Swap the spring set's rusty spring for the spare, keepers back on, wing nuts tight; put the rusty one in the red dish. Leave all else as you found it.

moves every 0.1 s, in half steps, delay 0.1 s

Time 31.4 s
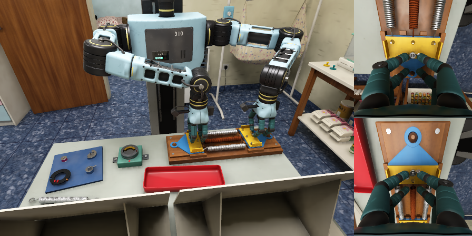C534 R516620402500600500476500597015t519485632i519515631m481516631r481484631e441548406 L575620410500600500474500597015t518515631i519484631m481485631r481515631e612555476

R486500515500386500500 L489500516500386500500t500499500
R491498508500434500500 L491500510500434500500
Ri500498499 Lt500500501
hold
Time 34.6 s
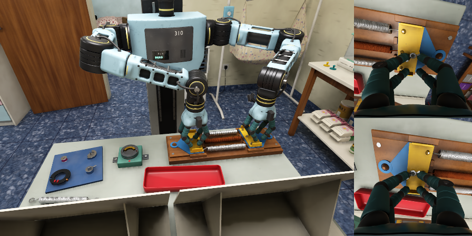C534 R513620396499600500593501536015t518485631i519516631m481516631r481484631e439546406 L572620404500600500593500537015t518515631i519484631m481485631r481515631e610555470

R514500522500342498500e511508502 L514498522500342500500e508502523
R508500525500342498500i500499501e504508501 L508498525500342500500e505502519
R502500526500342498500e500506500 L502498526500342500500e505496517
R496500527500340500500e498506498 L496500527500342500500i500502500e507498519
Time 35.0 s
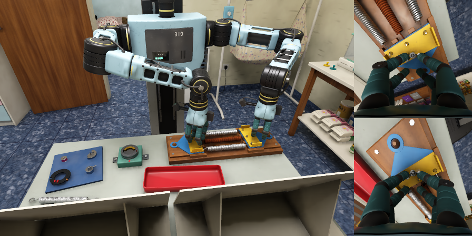C534 R516620399500600500531500595015t519485632i519516631m481516631r481484631e441547406 L575620407500600500529500596015t519515632i519484631m481485631r481515631e611555474

R492500524500342500500t500500499i500498500e496506499 L492500526500342500500t500499499
R486500523500342500500e487504498 L488500522500342500500
R485500519500364500500i500498499e487504498 L487500518500364500500
R488500512500410500500e494502499 L490500512500410500500
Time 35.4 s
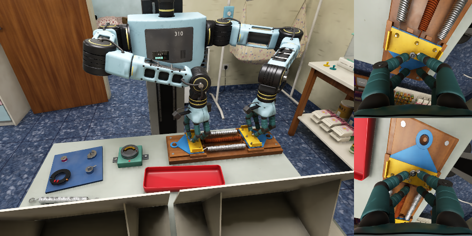C534 R515620403500600500445500584015t519484631i519516632m481516631r481484631e440547406 L574620411500600500444500583014t519515631i519485631m481485631r481515631e612555477

Lt499500499
hold
Rt500501499 L498498502
Ri500498499
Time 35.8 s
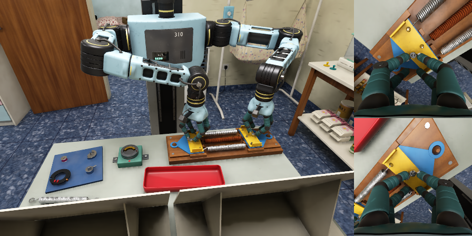C534 R514620404500600500417500556015t519484631i519515631m481516631r481484631e439547406 L573620412500600500417500555014t518515631i519485631m481485631r481515631e612556477

R498498500500506500500t500501500 L498498502500506500500t500500501
R503494495500544500500 L504496497500544500500
R509490490500590500500 L509492490500590500500
R511486484500630498500e513494502 L509488484500630500500e496492487
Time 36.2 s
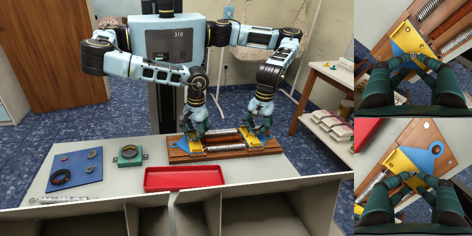C534 R514620404500600500421500561014t519485631i519515631m481516631r481484631e439547406 L573620412500600500420500559014t518515631i519485631m481485631r481515631e612556478

R509484480500648498500i500499500e513488502 L507484481500650498500
R504484477500656500500i500501500e511486502 L502482477500656498500i500499500
R498484476500658500500e502488502 L498482478500658498500
R492488479500658500500e498492500 L494486477500658500500
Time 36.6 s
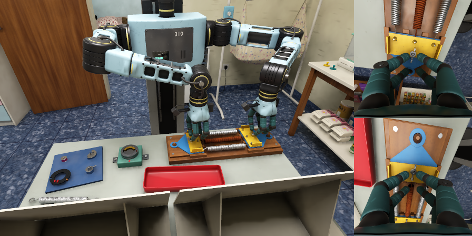C534 R516618401500600500485500599013t519485631i519514631m481516631r481484631e441546406 L575618409500600500484500599013t518515631i519486631m481485631r481515631e612554476

R488490478498658500500e496488501 L488490478500660500500
R483494483500658500500e492490499 L484494480500660500500
R479496485500660500500e490488500 L479496485500660500500
R476498490500660500500 L476498490500658500500
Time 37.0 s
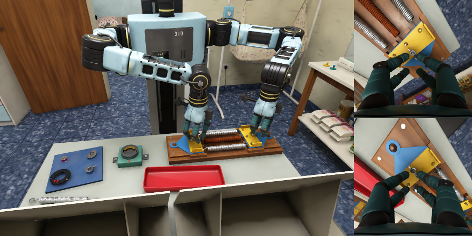C534 R515616397500600500568500573014t519485631i519515631m481516631r481484631e440544406 L574616405500600500567500574014t518515631i519485631m481485631r481515631e610554472

R473500495500658500500 L473498495500658500500
R474500500500658500500e482490499 L474500500498658500500
R473504507500658500500e480490499 L475504506498658500500
R476512512500658500500e486488500 L476512512498658500500
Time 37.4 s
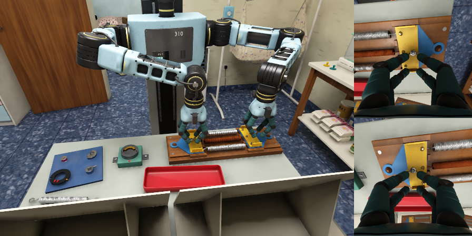C534 R511616396500600500600500492014t519485631i519515631m481516631r481484631e437542406 L570616404500600500600500494014t518515631i519485631m481485631r481515631e609554469

R478522516500648500500e490494500 L478520516500648500500
R489522508500570500500e500500500 L489520508500570500500
R500516498500476500500 L502514498500476500500
R511508492500398500500 L511508492500398500500
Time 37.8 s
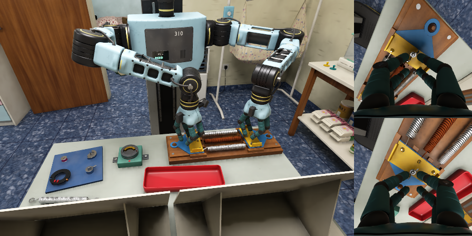C534 R508619397500600500565500424014t519485631i519515631m481516631r481484631e435541406 L567619405499600500566500425014t518515631i519485631m481485631r481515631e609554469

R517502491500362500500 L517502491500362500500e500502500
R521500494500350500500 L519498495500350498500e500498500
R522500498500346500500 L522498498500346498500e503496506
R523500504500346500500 L523498504500346500500
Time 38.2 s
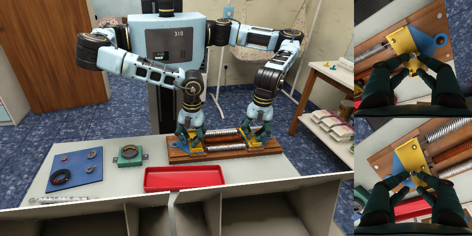C534 R510620396499600500598501478014t519485631i519515631m481516631r481484631e437544406 L569620404500600500598500479015t518516632i519485631m481485631r481515631e609555469

R522500508500346498500i500500501e516512501 L522498508500346500500t501499499
R518498513500346498500e516508501 L519500515500346500500
R515500518500346498500e514504502 L515498518500346500500i500501499
R510500521500346500500t499500500e513506502 L512498522500346500500
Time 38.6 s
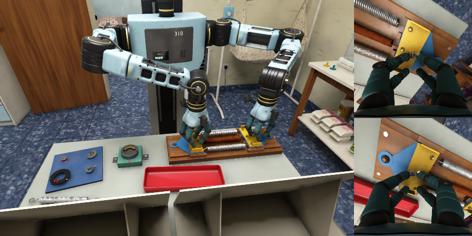C534 R514620397500600500580500561015t519485631i519516631m481516631r481484631e440546406 L573620405500600500579500561015t518515631i519484631m481485631r481515631e610555471

R506500523500346500500e508508501 L508498523500346500500
R502498526500346500500e500506500 L502498524500346500500
R496498527500346498500i500498499e498506498 L496498525500346500500i500502500
R490500526500346498500e489506498 L490498526500348500500
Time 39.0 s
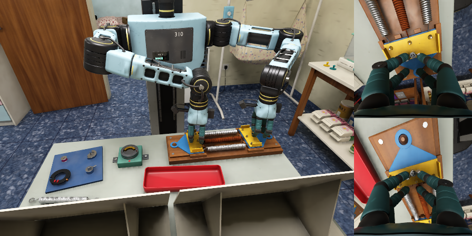C534 R516620400500600500505500600015t518485631i519516632m481516631r481484631e442546406 L575620408500600500504500600015t519515631i519484631m481485631r481515631e611555475

R486500523500346500500e489506498 L486498525500348500500
R483500519500346500500e487502498 L483498519500346500500t500499500
R480500516500356500500t501500500 L480500516500356500500
R489498508500428500500 L489500508500428500500
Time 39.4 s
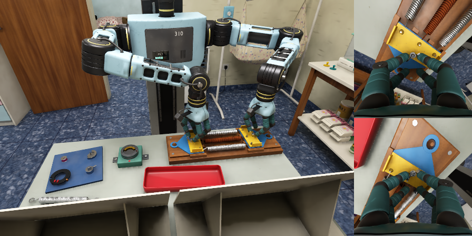C534 R515620403500600500435500576015t518485631i519515631m481516631r481484631e440547406 L574620411500600500434500576015t519515631i519484631m481485631r481515631e612555477

R500498500500516500500 L500500500500516500500
R506498489500588500500 L507500491500588500500
R503500483500618500500i500501500e506498501 L503500483502618500500i500499500
R486500478500602500500e492494499 L486500478500602500500i500499500
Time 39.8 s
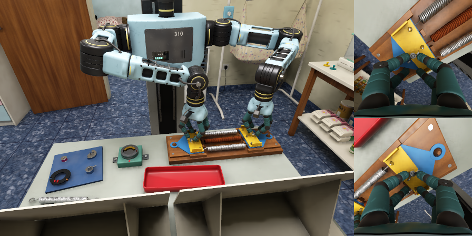C534 R514620404500600500418500557014t519485631i519514631m481516631r481484631e439547406 L573620412500600500418500557013t519515631i519486631m481485631r481515631e612556477

R467500475500572500500 L467498475500572500500
R466500479500538498500 L466498481500538500500
L478498490
R489500498500506500500
